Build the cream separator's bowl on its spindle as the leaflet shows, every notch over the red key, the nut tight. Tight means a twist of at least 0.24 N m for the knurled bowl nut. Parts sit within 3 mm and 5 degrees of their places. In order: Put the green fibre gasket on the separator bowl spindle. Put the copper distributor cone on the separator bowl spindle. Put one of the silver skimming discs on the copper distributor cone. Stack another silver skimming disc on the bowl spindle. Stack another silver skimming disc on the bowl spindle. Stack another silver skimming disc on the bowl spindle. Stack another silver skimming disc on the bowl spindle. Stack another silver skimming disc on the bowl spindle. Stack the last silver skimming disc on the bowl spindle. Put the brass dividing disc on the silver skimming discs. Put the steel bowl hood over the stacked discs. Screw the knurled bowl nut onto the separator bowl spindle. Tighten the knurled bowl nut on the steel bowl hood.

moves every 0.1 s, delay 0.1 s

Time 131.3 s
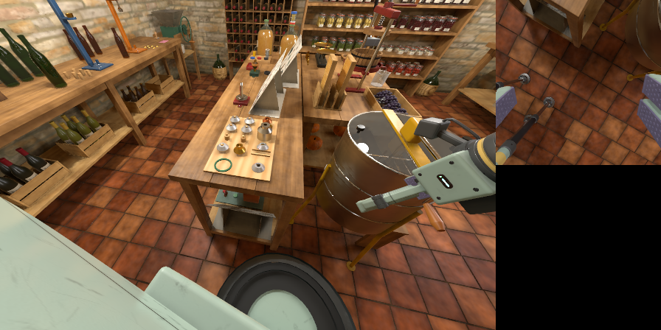C548 R569572292490596527595501531120e575550192 E525548

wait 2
B500502500
B500505499
B500509498
B500511498
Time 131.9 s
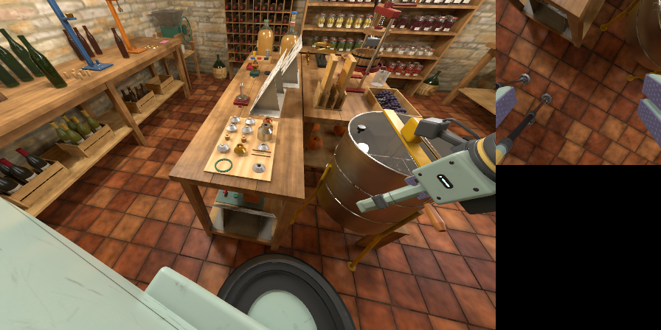C548 R569572292490596527595501531120e575550192 E525548

B500513498
B500515498
B500518497
B500521497
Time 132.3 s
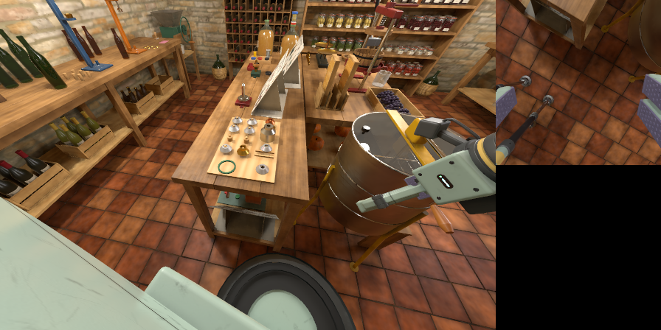C548 R569572292490596527595501531120e576550192 E525548

B500523496
B499525496
B499528495
B500529495
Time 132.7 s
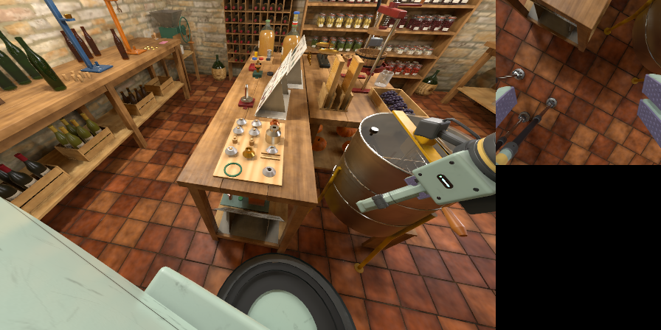C548 R569572292490596527595501531120e576550192 E525548

B500532495
B500533495
B500535494
B500536494
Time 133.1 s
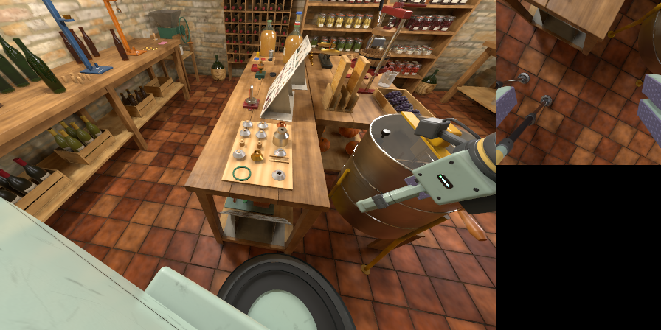C548 R569572292490596527595501531120e575550192 E525548

B500539494
B500541493
B500542493
B499542493
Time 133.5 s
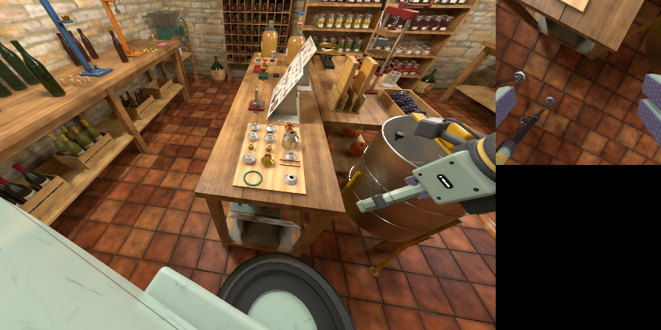C548 R569572292490596527595501531120e577550192 E525548

B499543493
B500544493
B500546493
B500547492
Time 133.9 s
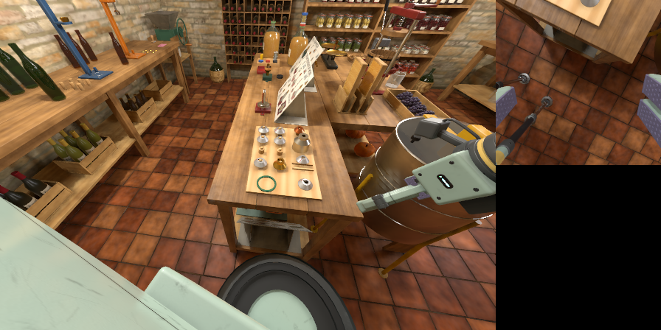C548 R569572292490596527595501531120e577550192 E525548

B500548492
B500548492
B500547492
B500547492
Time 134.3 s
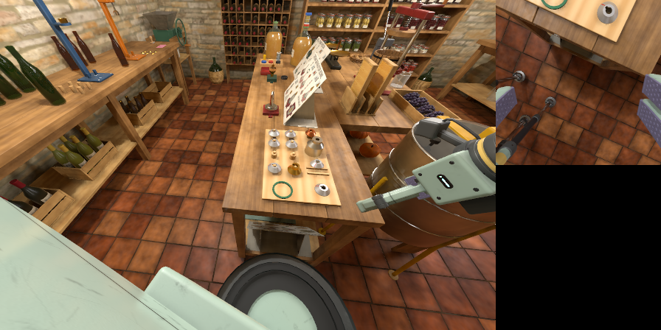C548 R569572292490596527595501531120e577550191 E525548

B500547492
B500547492
B500547493
B499546493
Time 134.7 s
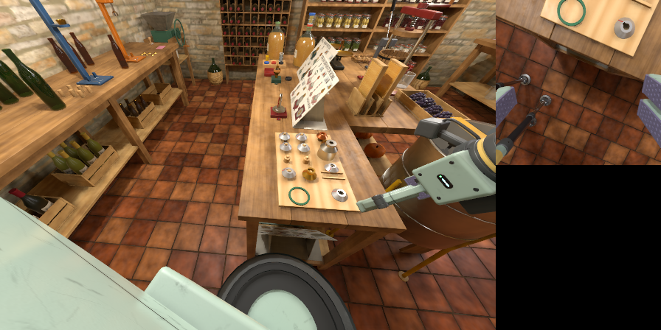C548 R569572292490596527595501531120e577550192 E525548

B499545493
B500545492
B500544493
B500543493
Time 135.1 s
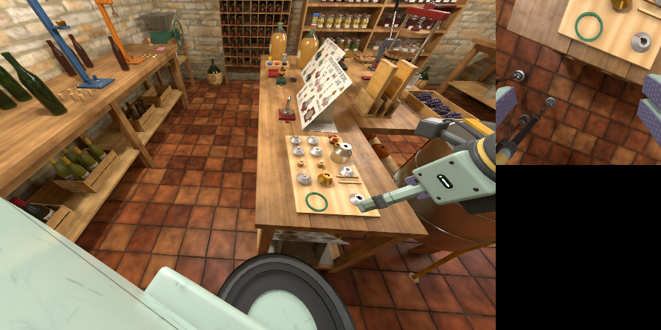C548 R569572292490596527595501531120e577550192 E525548

B500542493
B500540493
B500539494
B500537494
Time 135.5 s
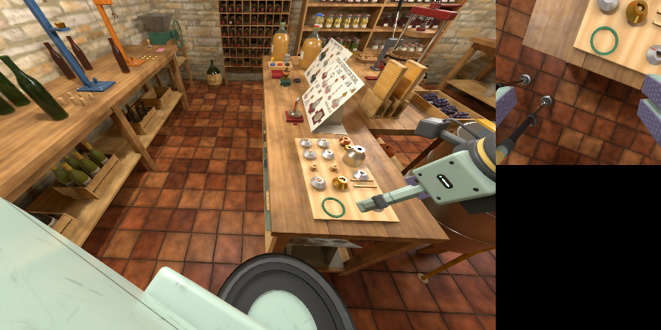C548 R569572292490596527595501531120e577550192 E525548

B500536494
B499534494
B499531495
B500529495
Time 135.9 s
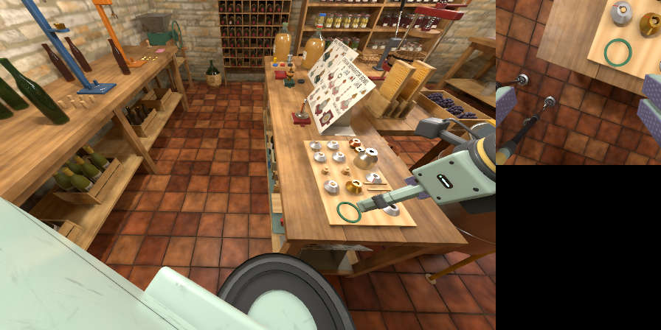C548 R569572292490596527595501531120e575550192 E525548

B500527496
B500525496
B500523496
B500521496
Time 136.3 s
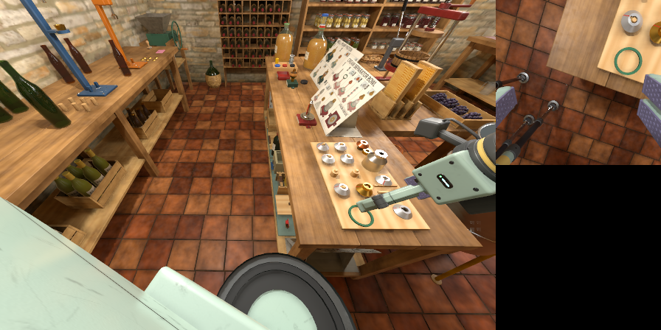C548 R569572292490596527595501531120e576550192 E525548

B500518497
B500516498
B500513498
B500511498
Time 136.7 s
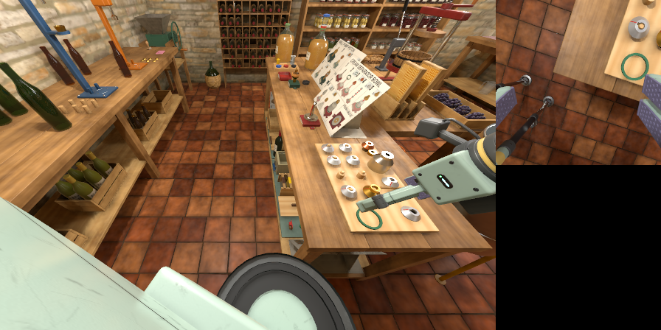C548 R569572292490596527595501531120e575550192 E525548

B500508499
B500505499
B500503499
B501502499
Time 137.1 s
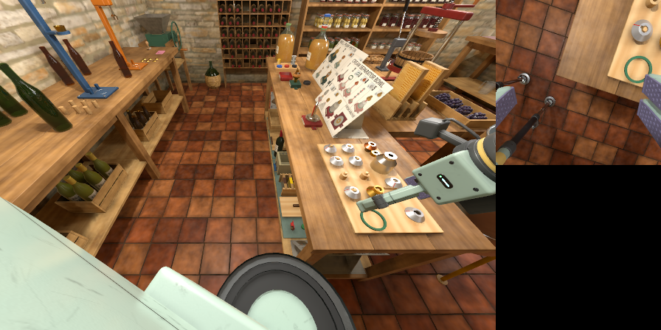C548 R569572292490596527595501531120e575550192 E525548

B503504497
B506509493
B510514489
B513518486
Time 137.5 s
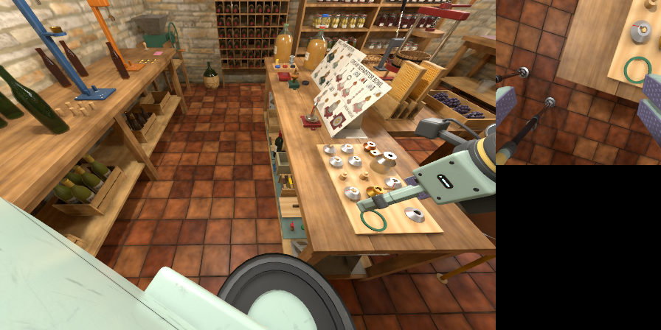C548 R569572292490596527595501531120e575550192 E525548

B517522484
B520526480
B522529477
B524532475
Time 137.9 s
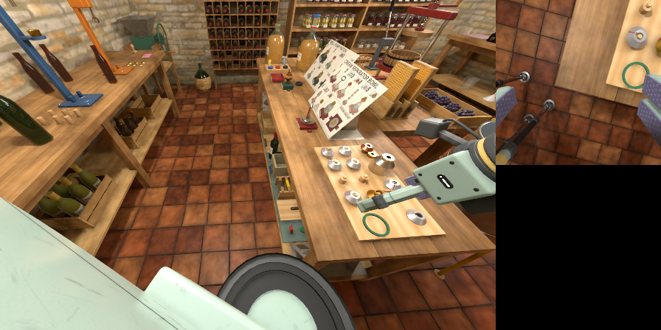C548 R569572292490596527595501531120e575550192 E525548

B527535472
B530539470
B531540469
B533542467
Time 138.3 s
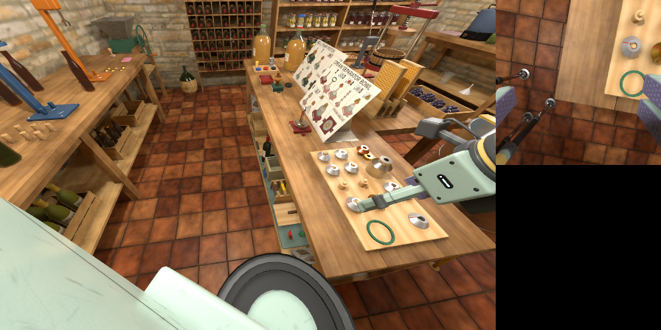C548 R569572292490596527595501531120e575550192 E525548

B533542466
B534544465
B534544466
B535544465
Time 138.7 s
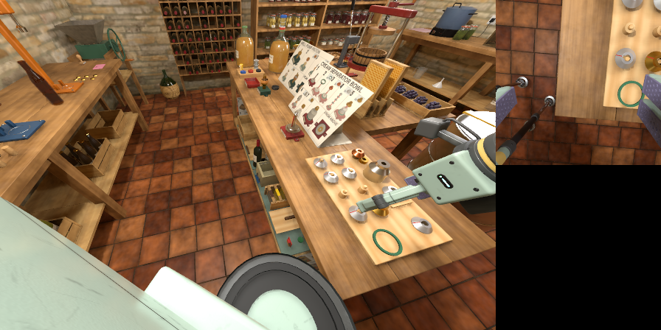C548 R569572292490596527595501531120e576550191 E525548

B534543465
B533542467
B531541468
B530539470
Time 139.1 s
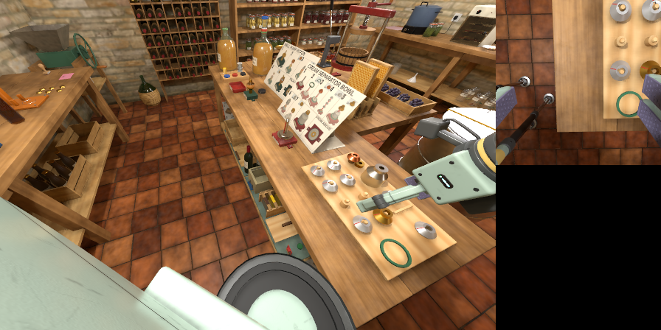C548 R569572292490596527595501531120e575550192 E525548

B528536471
B526533474
B523530476
B520527479
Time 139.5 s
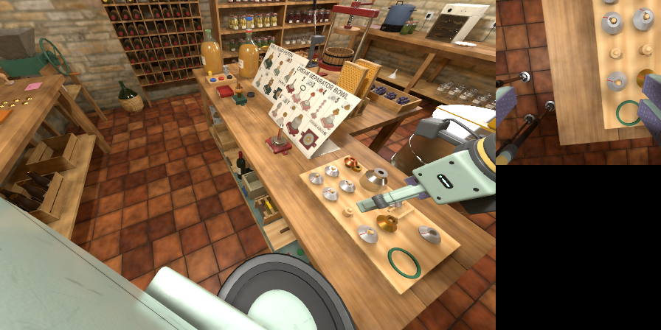C548 R569572292490596527595501531120e576550191 E525548

B518524481
B515520485
B511515488
B508511491
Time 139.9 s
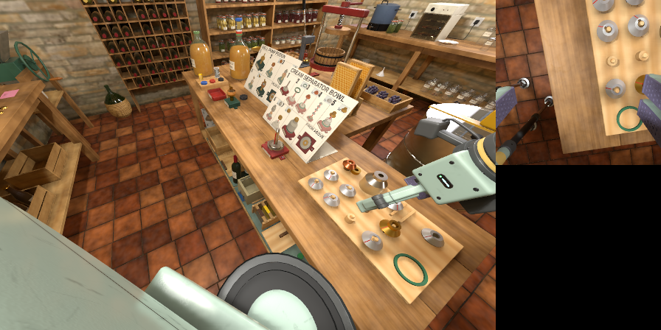C548 R569572292490596527595501531120e575550192 E525548

B505507495
hold
hold
hold
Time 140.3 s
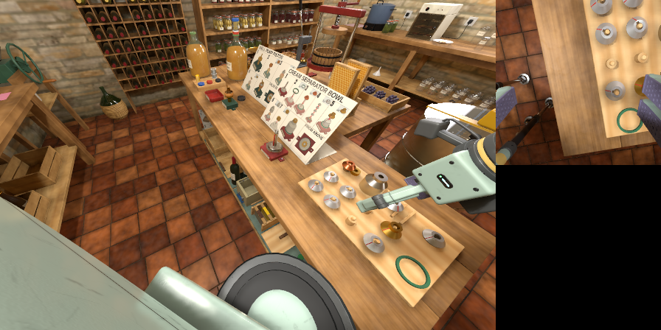C548 R569572292490596527595501531120e575550192 E525548

hold
hold
E496500
E478500
E447500
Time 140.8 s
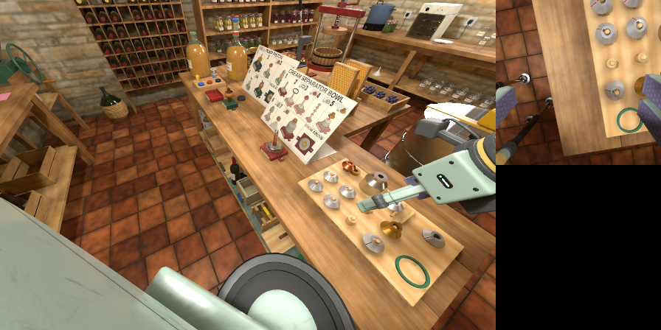C548 R569572292490596527595501532120e575550193 E524548

E412500
E385500
E372500
E375500
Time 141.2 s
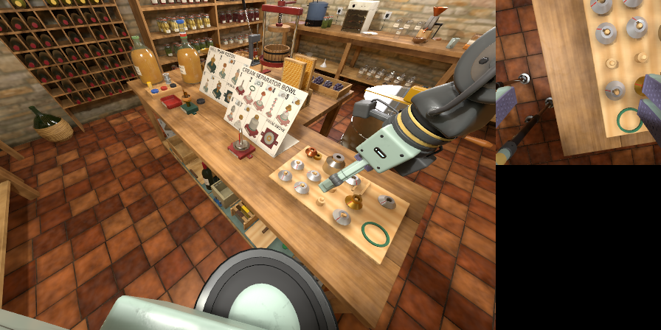C548 R548572309483596523582501557120e583550216 E508548

E396500
E430500
hold
hold
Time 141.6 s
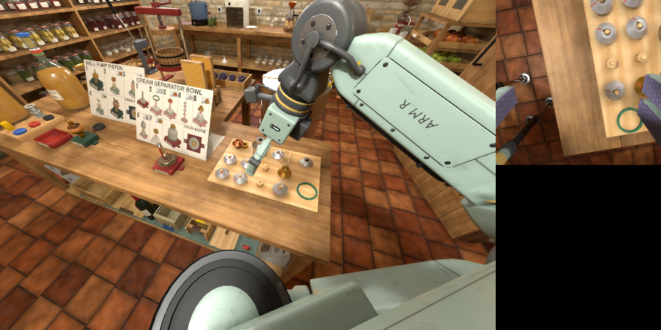C548 R508572322474596513547501588120e581550254 E481548

hold
hold
hold
hold
R507506503500500499470
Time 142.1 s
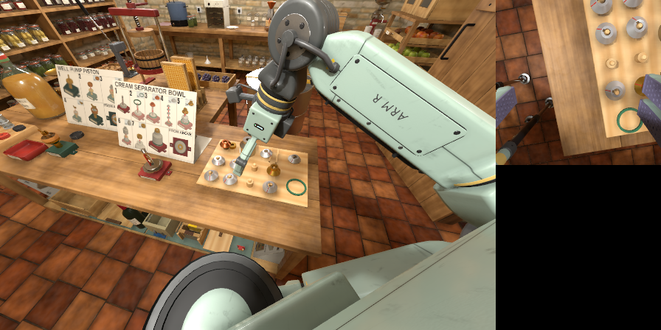C548 R503572322474596511542501591120e579550259 E478548

R514514507499501498500
R524524511498501496500
R532531515497501494500
R537535517497501494500
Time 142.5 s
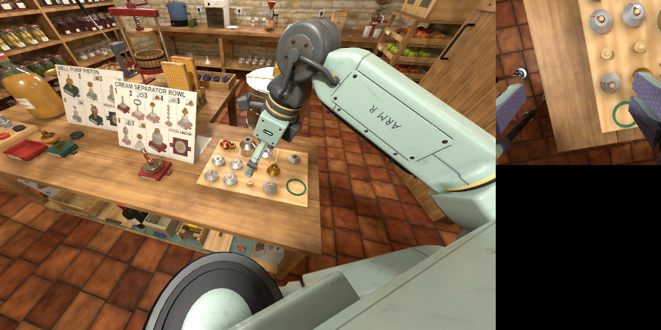C548 R510579325478597510543501590102e580553258 E478548

R539537518498502493500
R540538518498502493500
R540538519497502493500
R540538519497501493500
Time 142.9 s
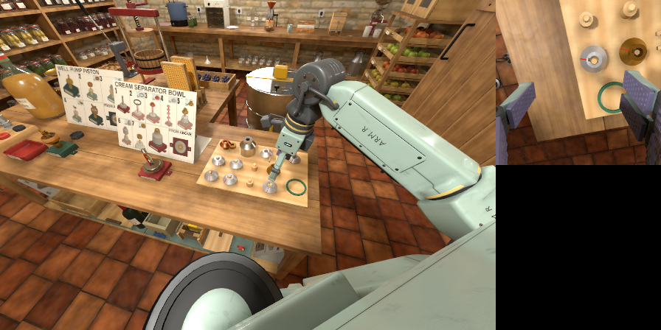C548 R526595333486599506545501589090e582560257 E478548

R539538519498501492500e501508503
R537535517498501493500
R535533516498502493500
R526525513499501495500
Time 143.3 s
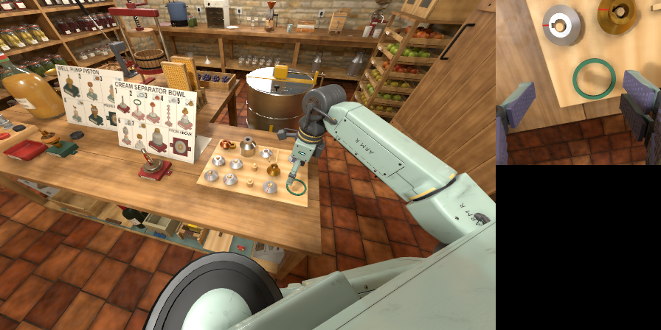C548 R543611340495600501547501588090e583565259 E478548

R517516509499501496500
R509507504
hold
R500500500
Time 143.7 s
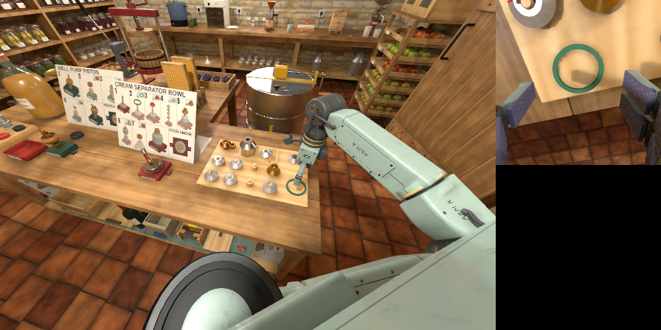C548 R549617343500600499548501588090e583567261 E478548

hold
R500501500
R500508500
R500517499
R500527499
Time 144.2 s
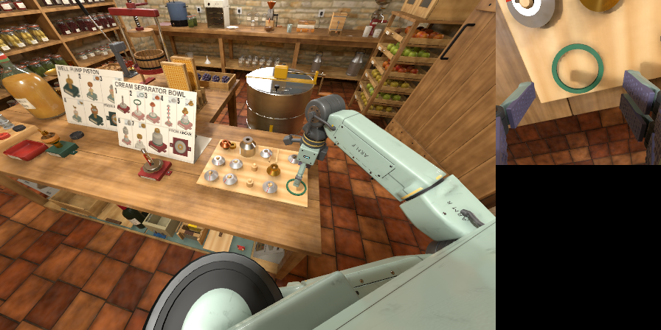C548 R549618343500600500548500588090e583568260 E478548

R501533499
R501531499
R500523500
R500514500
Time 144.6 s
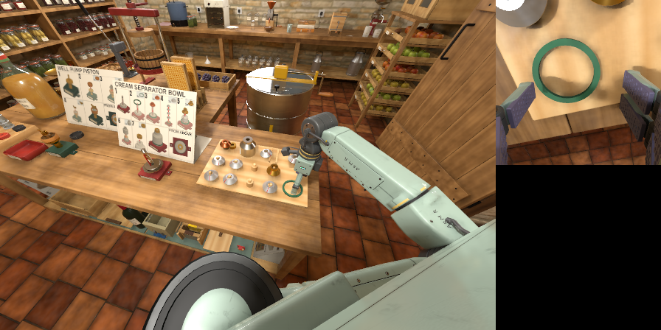C548 R549630343500600500548500588090e584574260 E478548

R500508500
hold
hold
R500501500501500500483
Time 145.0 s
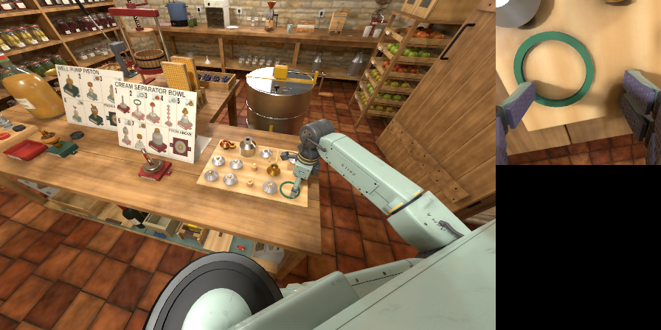C548 R549634343500600500548500588090e584576260 E478548

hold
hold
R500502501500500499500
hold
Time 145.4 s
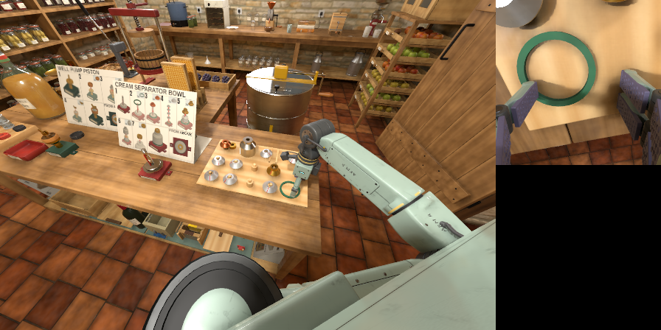C548 R549634343499600500548500588081e584576259 E478548

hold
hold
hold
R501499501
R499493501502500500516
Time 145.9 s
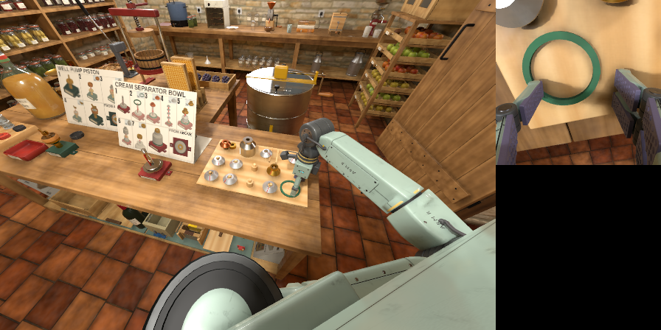C548 R549634343500600499548501588074e584575260 E478548

R493487498
R487485495
R485489496
R487494497
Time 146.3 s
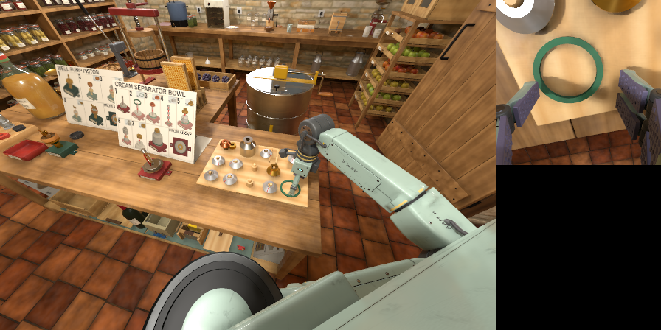C548 R547629342500600500548500588086e584573259 E478548

hold
R498499499
hold
hold
R500506500
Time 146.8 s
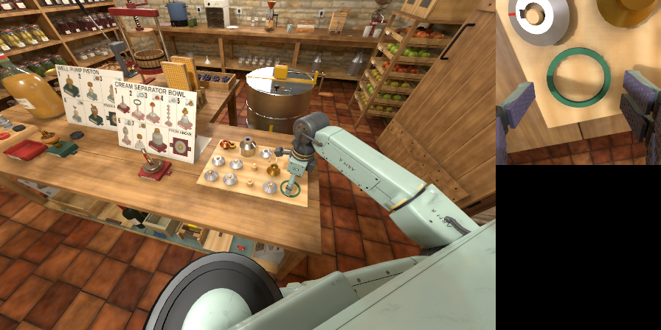C548 R543628341500600500548500588090e584572260 E478548

R500513500
R500516500
R500514500
R501509500
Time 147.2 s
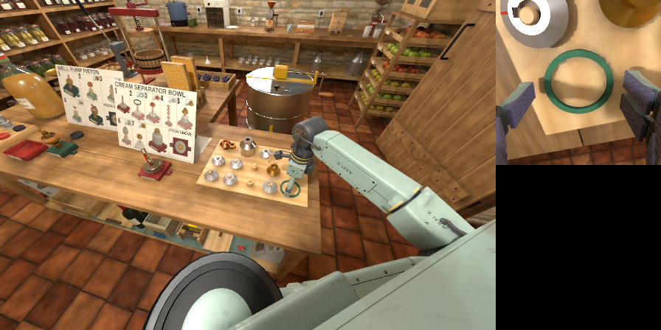C548 R543632341500600500548500588090e584574260 E478548

R500506500
hold
hold
R500500500500500499482
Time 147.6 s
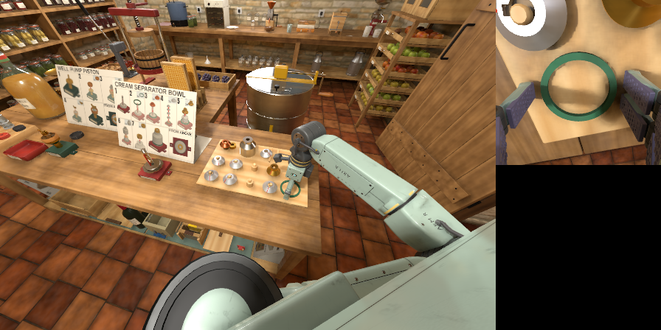C548 R543635341500600500548500588090e584575260 E478548

hold
hold
hold
hold
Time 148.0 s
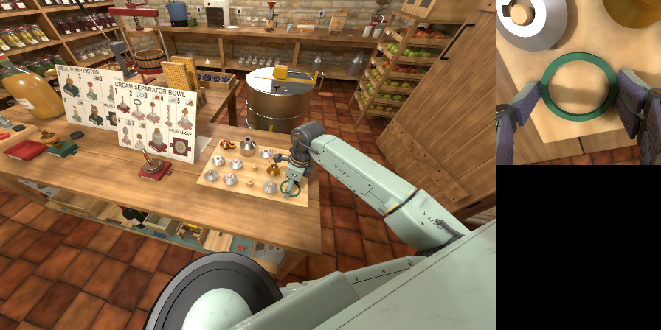C548 R543635341501600500548500588078e584575260 E478548

hold
hold
hold
R500491500
R498482501
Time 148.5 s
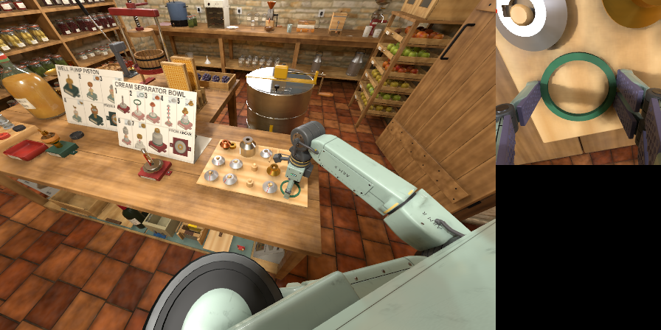C548 R543633341501600500548500588078e584574260 E478548

R486476503502501501500
R472476505505502501500
R458480508507503501500
R451486510508504501500
